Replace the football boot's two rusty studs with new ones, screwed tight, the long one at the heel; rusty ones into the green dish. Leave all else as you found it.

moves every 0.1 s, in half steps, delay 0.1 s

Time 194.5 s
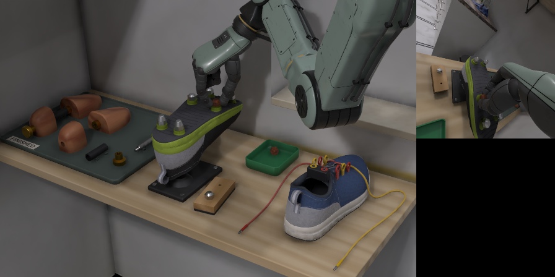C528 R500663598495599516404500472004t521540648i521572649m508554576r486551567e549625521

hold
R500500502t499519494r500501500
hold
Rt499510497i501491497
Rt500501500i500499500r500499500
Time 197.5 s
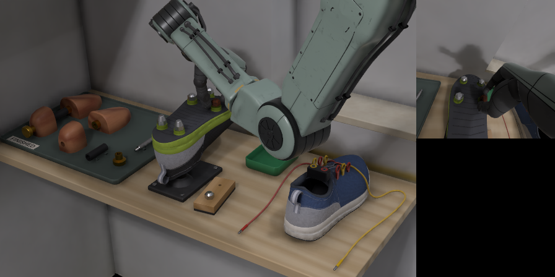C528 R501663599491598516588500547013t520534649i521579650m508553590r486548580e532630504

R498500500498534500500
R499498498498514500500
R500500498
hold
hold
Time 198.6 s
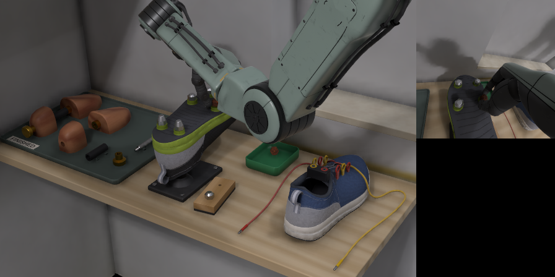C528 R501663599495599516596500528006t519538649i521574650m508553590r486548580e527625510

R500500500500486500500t501510497i502490496m500500497r500500497
R500500500500468500500t502517494i503483493m500499496r500500496
R502500500500448500500t502518493i503482493m500500496
R504500501498430500500t502518494i503481494m500500496r500500497
R503498503498422500500m500500496r500500497
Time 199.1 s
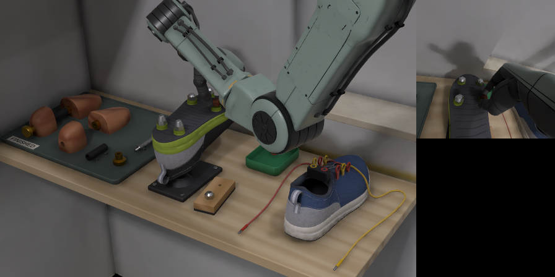C528 R501663599491599514587501550003t520540648i522572650m508552586r486548576e531629505

R501498502499424498500m500500496r500500497
R501500502497426495500m500500496r500501497
R500500502498428493500m500500496r500501497
R500500502498430493500
R500500502498430493500m500500497r500501497
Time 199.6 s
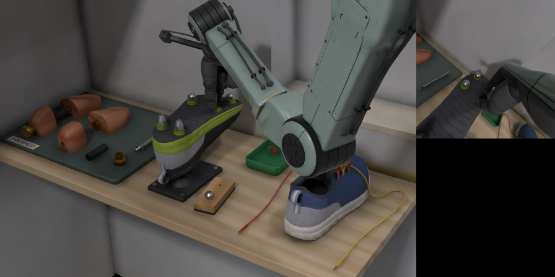C528 R501663599489599503533501594003t520540648i522571650m508553580r486549572e542635497

R500500502500432492500
R500500502502432490500m500501498r500501498
R500500502502432490500
R498500500502430490500i502483494m500501499r500501499
R500500500504430491500
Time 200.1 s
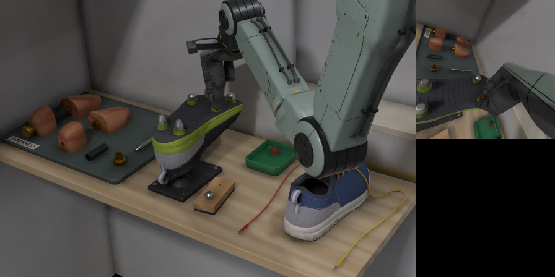C528 R500663599498600499468500595004t520539648i522571650m508554577r486551568e547636498

R500500500506430491500
R500500500508428492500
R500500500508428494500
R502502500507428496500
R502500500507436498500
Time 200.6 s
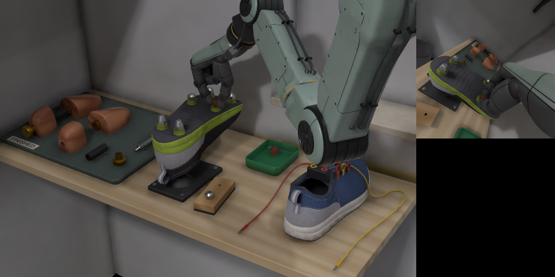C528 R500663598505600508416500554004t521539648i521571650m508554576r486551568e549634504

R502500500504448499500
R501500502502464499500
hold
hold
hold
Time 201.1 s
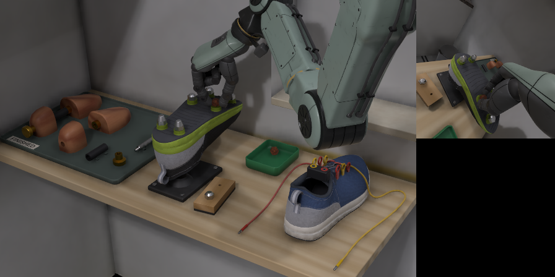C528 R500663598502599514401500516004t522539649i521571650m508554576r486551568e549631511

Rt499510497i501491497
R501500502498504500500t501500500i500499500
R501500504498518500500t500499500i500501500
R501500504496534501500
R500498502493554502500t499499500i500501500
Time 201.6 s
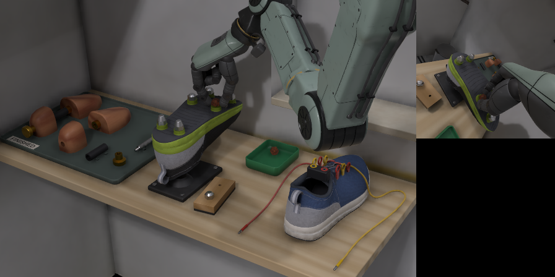C528 R500663599503599513403500525007t522538649i521573650m508554576r486551568e549631510

R500498502491568502500
R500498500491572504500t500495500i499505500m500500501r500500501
R500498500492570506500t499495499i499506499m500501504r500498505
R501500502494570509500i499506499m500499508r500499506
R501500502494570509500t499500500i500502500m500499505r500499506
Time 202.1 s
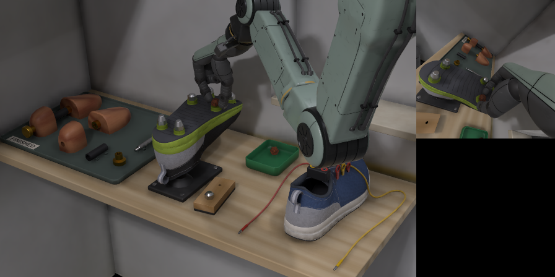C528 R500662599503600502437500577014t521533648i521578650m508554579r486550571e548634502

R502500500496568509500m500499507r500499506
R502500499498568510500m500499506r500499505
R500500498498568510500t499501500m500499505r500499504
R500500498500568510500m500500503
R500502498500568510500
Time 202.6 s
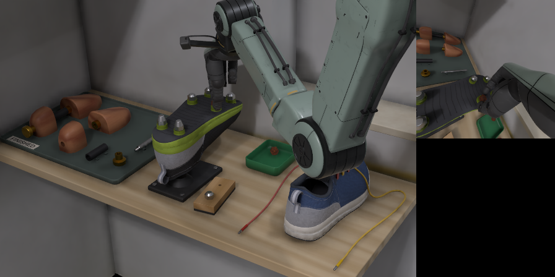C528 R501662599493600499497500600013t520533649i521579650m508552588r486549579e546636497

R500502498502570509500
R500500498502572507500
R501502496503570505500
R499502498503558505500
R498502500501542502500
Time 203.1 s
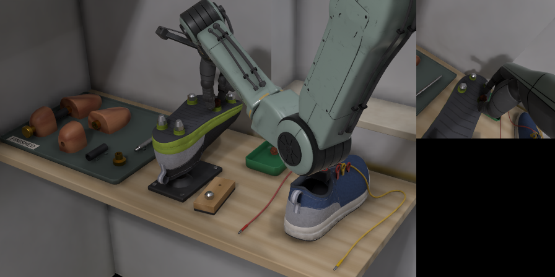C528 R501663599487599509559500581013t520533649i521579650m508552589r486549579e540634498

R498502500500522500500
hold
hold
hold
Rt500503500i500496500
Rt500504500i500495500
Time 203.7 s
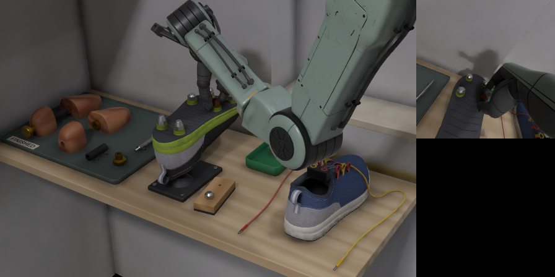C528 R501663599488599511569500572013t520534649i521579650m508552589r486549579e536633500

R500500500500498500500t500504500i500495500
Rt500504500i501495500
R500500498500498500500t500504500i501495500
R500500500498496500500t500499500
R502500500498482500500t500505498i501493497m500500499r500500499
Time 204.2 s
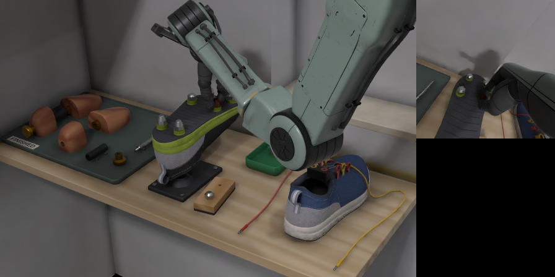C528 R501663599488599511568500573005t520538649i521573651m508552589r486549579e537633500

R502500500499466498500t501513496i502486495m500500496r500500497
R500500500497448495500t502519494i503482493r500500496
R500498502497434495500m500500496
R500498502498430493500m500500496r500500497
R500498502498430491500m500500496r500500497
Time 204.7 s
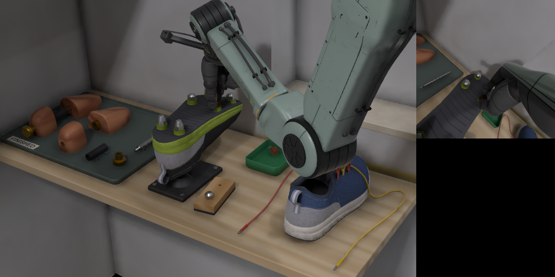C528 R501663599489599503530501595004t520539648i522571650m508553585r486549575e542635497

R500500502500430492500m500500496r500500497
R500500500502432492500m500500496r500501497
R498498500502432490500
R498500500503432488500m500500497r500501497
R500500500504432491500
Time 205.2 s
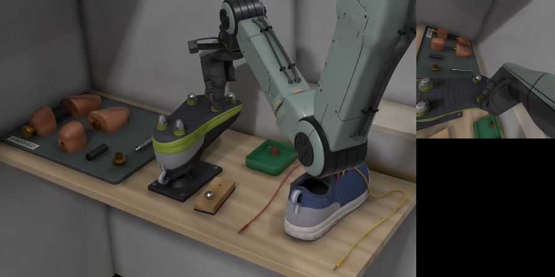C528 R500663599499600499466501594004t520539648i522571650m508553579r486550571e547636498

R500500498506432491500m500501497r500501497
R500500498508430492500
R500500498508428494500
R502500499507428496500
R502500499507430496500
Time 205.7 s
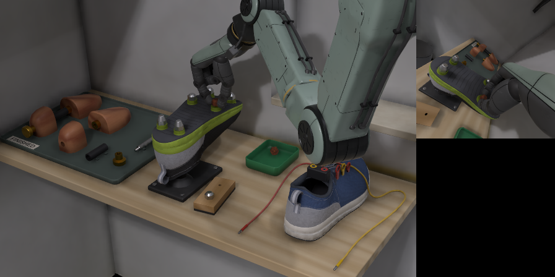C528 R500663598505600508416500554004t521540648i522571650m508554576r486551568e549634503

R502500500507440498500
R502500500504456499500
R502500500502476499500
hold
hold
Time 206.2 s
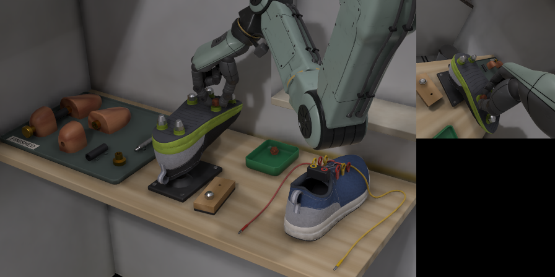C528 R500663598502599514401500516004t521540648i522571650m508554576r486551568e549631510

Rt500513496i502487496r500501500
R501500502498504500500t500504499i501495499
R501500502498518501500t500499500i500501500r500499500
R501500502496534501500r500499500
R500498502494554501500t500499500
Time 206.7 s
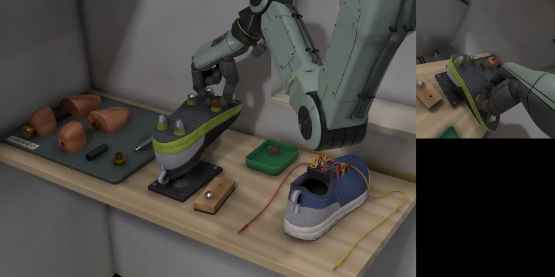C528 R500663598503599512403499525006t521538648i522573650m508554576r486551568e550631510

R500496502493568502500t500499500i500500499
R500496502493572504500t500497500i499502500
R500498502492570506500t500496500i499503500
R501500502494570509500
R502502500494568509500t500499500i500502500m500500502r500500502
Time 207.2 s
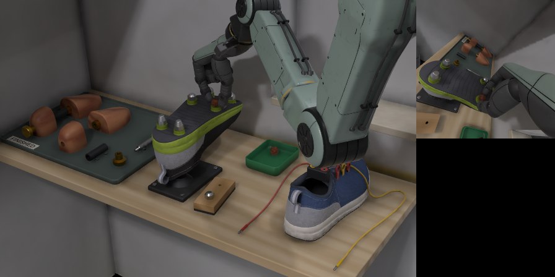C528 R500662599503600502437500577012t521534648i521576650m508554576r486550568e548634502

R502500500496568509500i500502500r500499506
R502500500498568510500t499500500m500499508r500499506
R502500499498568510500i499501500m500499505r500499507
R501500496498568510500m499499509r500499506
R500500498500568510500r500499505
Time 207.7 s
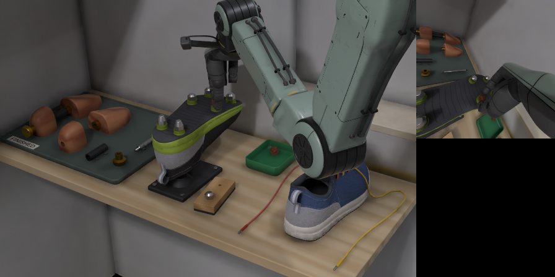C528 R501662599493600499497501600013t520534648i521578650m508553582r486549575e546636497

R500500498502570509500m500500506
R500502498502572507500
R499504498503570505500
R499502498503558503500
R499502498501542502500
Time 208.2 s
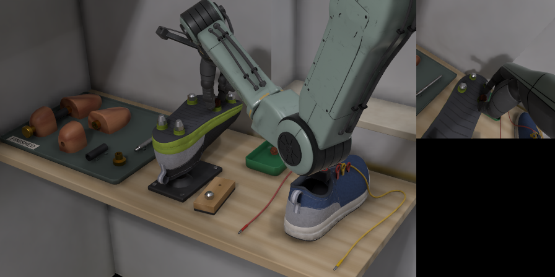C528 R501663599487599509558500581013t520534648i520579650m508552589r486548579e540634498

R499502498500522502500
hold
hold
hold
Rt500503500i501497500
Rt500504500i501495500
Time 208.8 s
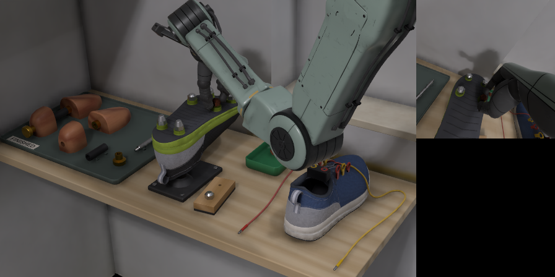C528 R501663598488599511569501572013t520534648i520579650m508552589r486548579e537633500

hold
R500500500500498500500t500503500i500495500
Rt499503500i500495500
R500500500500496500500t500503500i499500500
R500500500499480498500t500502500i501496499
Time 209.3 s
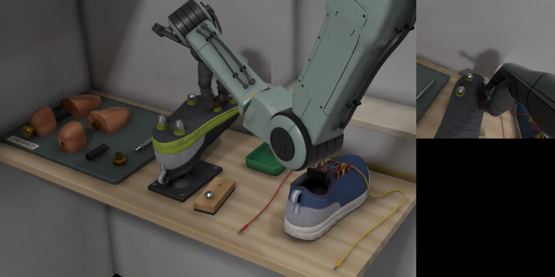C528 R501663598488599511569501573006t520538649i521573651m508552589r486548579e537633500

R500500502497464495500t501508498i502490497m500500498r500501498
R500500502494448490500t501514495i503483494m500500496r500500496
R497498503492436484500t501516495i503482494
R495498503493432478500t501517495i503481494m500500496r500500497
R494498501495430476500i503482494m500500496r500500497
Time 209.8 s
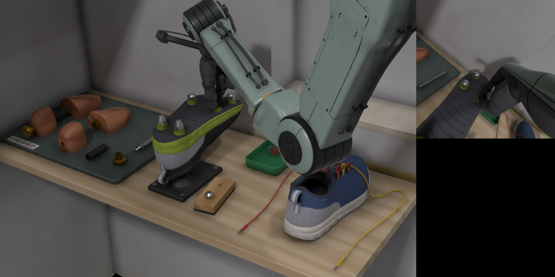C528 R501663599493600502536501593004t520539648i522571650m508553586r486548576e540634498

R496498499497428479500m500500496r500500497
R496500499500428482500m500500496r500501497
R499500498504430484500m500500496r500501497
R499498498504434491500
R500498498501440496500i502483494m500500497r500501497
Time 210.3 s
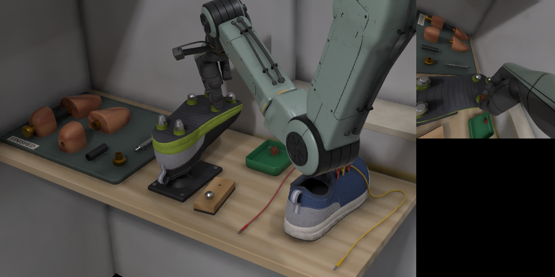C528 R500663599512599503470500596004t520539649i522571650m508553580r486549571e544635498

R502498499500446498500
R502498499500450500500t502517494m500501498r500501498
R502496499500452502500
R502496499500452502500
R502496499500452500500
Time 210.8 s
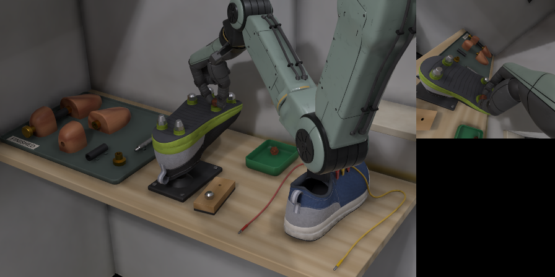C528 R500663599510599511427500568004t520539648i521571650m508554576r486551568e548635500

R502496500500450500500
R504496501500450500500
R504496501500452500500
R502498500498452500500
R502500500498460500500
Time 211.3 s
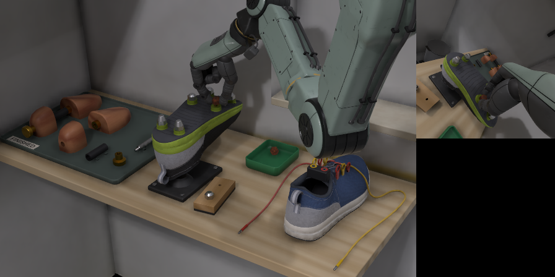C528 R500662599504599515404500528004t519539648i521571650m508554576r486551568e549632507

R500500500498470500500
R500498498498482500500
R500496498
R500496500
R500494500
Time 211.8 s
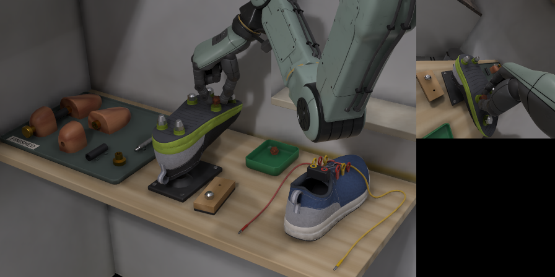C528 R500662598501599515400500504004t519539648i521571650m508554576r486551568e549629514

R500494500500500500500
hold
hold
R500498500t504517495r500501499
R500492500
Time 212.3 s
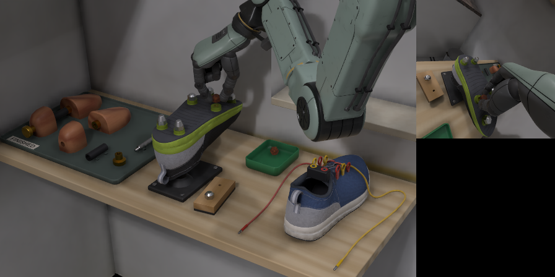C528 R500660599501599515400500504004t519539648i521571650m508554576r486551568e549629514

R502482499
R511476498
R537488499
R565510497
R583542496496500501500
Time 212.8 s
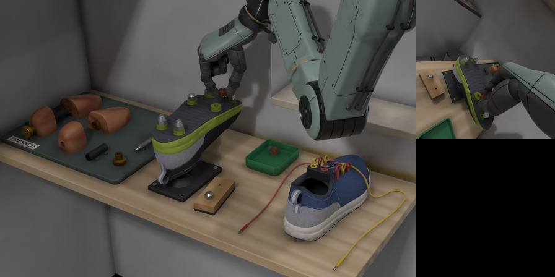C528 R506657598501599515400500504004t520539648i521571650m508554576r486552567e551629515

R589564497492500500500
R583582498487500501500
R572592499484500500500
R556592499484500498500
R537580501488500499500
